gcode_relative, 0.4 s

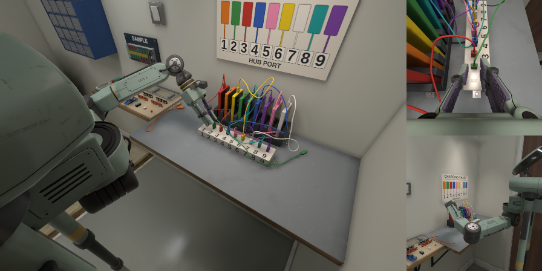R 668 33 78, 1 -66 -75, -100 -1 0, 24. Base. Camera 168 -330 534, 58 47 -66, 60 -80 -4

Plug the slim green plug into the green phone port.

G91 G1 X-5.7 Y27.9 Z42.7 A9.8 B0.1 C-1.3 S24.2
